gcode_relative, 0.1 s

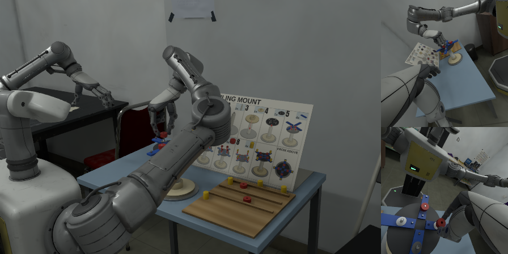R 553 78 202, 0 1 -100, -89 45 1, 9, tips 16 32 134, 16 68 136, 7 48 69, -11 46 62. L 509 449 235, 0 0 -100, -36 93 0, 104, tips 6 35 118, 25 -136 118, 7 -137 118, -12 -138 114. Base. Camera -252 -830 611, 68 66 -31, 68 -73 -5

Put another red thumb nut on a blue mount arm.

T1 G91 G1 X-0.6 Y0.2 Z-1.8 A0.0 B0.0 C0.0 S0.0
